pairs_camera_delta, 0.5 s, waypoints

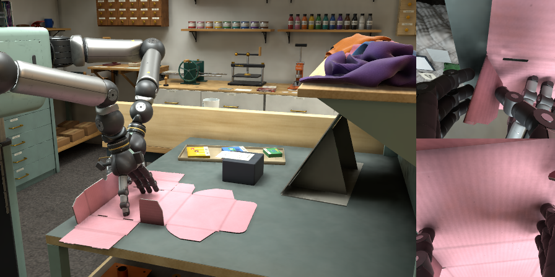R -199 171 1206, 29 93 21, 28 -29 91, 126, tips 0 -77 145, 23 76 146, 0 74 147, -23 74 147. L -260 123 1308, -18 91 -39, 96 7 -27, 26, tips 0 21 144, 23 -23 146, 0 -23 146, -23 -22 146. Base. Camera 1352, 0 -96 -26

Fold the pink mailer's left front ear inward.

R: position x=-1 y=+8 z=+2 rotation rx=-0.2 ry=+0.0 rz=+0.0 grip=-8 thumb thumb_x=+0 thumb_y=+7 thumb_z=+3 index index_x=+0 index_y=-10 index_z=+3 middle middle_x=+0 middle_y=+0 middle_z=+0 ring ring_x=+0 ring_y=+0 ring_z=+0 | L: position x=+2 y=-1 z=-3 rotation rx=+0.0 ry=+0.0 rz=+0.1 grip=-10 thumb thumb_x=+0 thumb_y=-5 thumb_z=-1 index index_x=+0 index_y=+5 index_z=-1 middle middle_x=+0 middle_y=+4 middle_z=-1 ring ring_x=+0 ring_y=+5 ring_z=-1
